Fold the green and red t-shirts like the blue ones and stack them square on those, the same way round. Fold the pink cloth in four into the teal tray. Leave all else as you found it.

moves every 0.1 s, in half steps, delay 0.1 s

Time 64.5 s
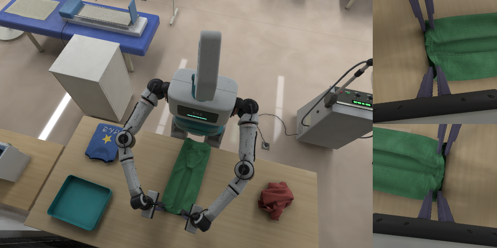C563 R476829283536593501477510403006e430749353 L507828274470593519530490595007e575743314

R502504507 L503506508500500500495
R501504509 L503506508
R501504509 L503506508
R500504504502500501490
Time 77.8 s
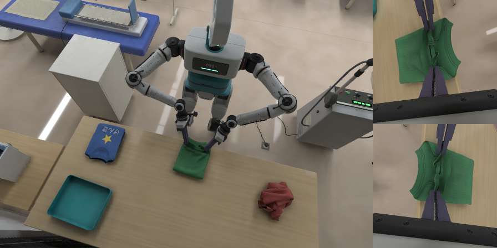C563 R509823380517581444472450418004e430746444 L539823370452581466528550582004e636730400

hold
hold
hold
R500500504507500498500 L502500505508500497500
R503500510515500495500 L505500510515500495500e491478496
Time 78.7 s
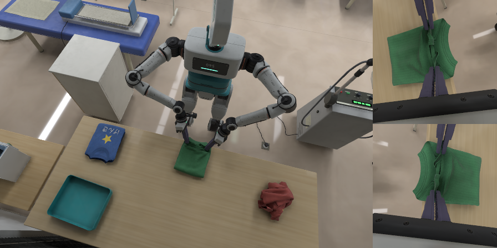C563 R510824383522589460470468410004e431741442 L540824372458589482530532590004e631725398

R503504508530500488500 L503506510530500490500
R505502510528500489500 L503504514527500491500
R507502520520500493500 L505502521522500493500
R510506530512500496500 L508504529515500495500
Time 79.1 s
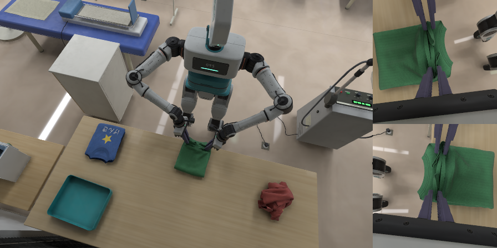C563 R511824385530593480468490406019e432740441 L541825375465593502532510594014e627727396

R512506537510500497500 L512506537510500497500
R513504539510500497500 L515504540508500497500
R510494530 L512494530505500498500
R506480517 L504478517
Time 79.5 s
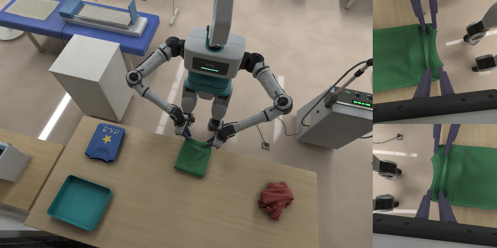C563 R513825392532594487468497405020e432741442 L543825382467594509532502595020e630727397

R501458503496500500503 L500458504497500503500e518474509
R497444492489500500508 L497444490491500507508e523468513
R489446472485500499500e488470510 L490446470489500511500e517478511
R484458453487498495500 L482458452491500512500
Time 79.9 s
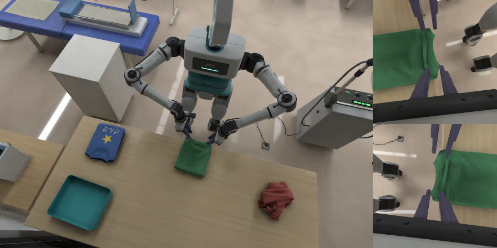C563 R513816392532593482468492406028e429736444 L543816382464593505532508594028e634721399

R481474448489498496500 L481474448494500510500
R483486455493500497500 L484486458497500507500
R491492473496500499500 L492494476
R499498491498500499503 L497498492499502502503
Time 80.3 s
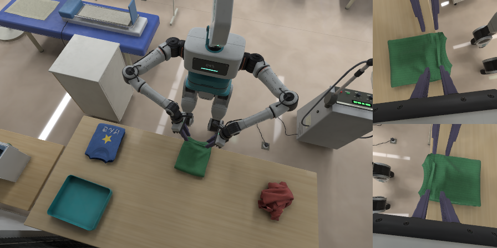C563 R509810382534591475468486406028e428735444 L540810372458591501531513594028e633723399

hold
hold
hold
hold
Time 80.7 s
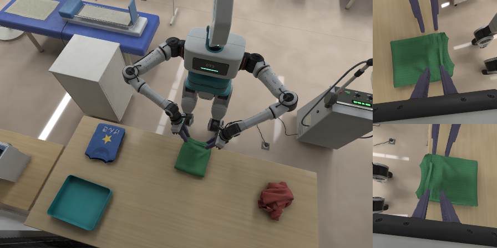C563 R510810382535590475468486406031e428735444 L540810372457590502532514594031e633723399

hold
hold
R494500483504500501509 L495500481501498496509
R487502461505500504530 L490502460502498494530
R481506437509498505500 L486508441504498491500
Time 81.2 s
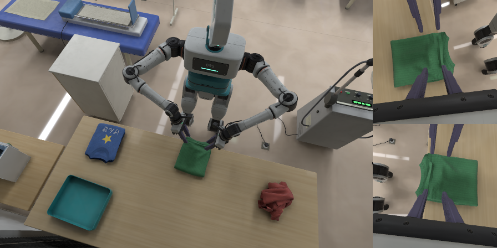C563 R509810379534591476468487406050e430735442 L539810369459591502531513594050e630724397

R479510427512498507521 L483510432505496487521
R480512430512498507500 L482512431505496487500
R481514439510500508509 L483514438503496486509
R484516447509500505500 L488518448502498488500
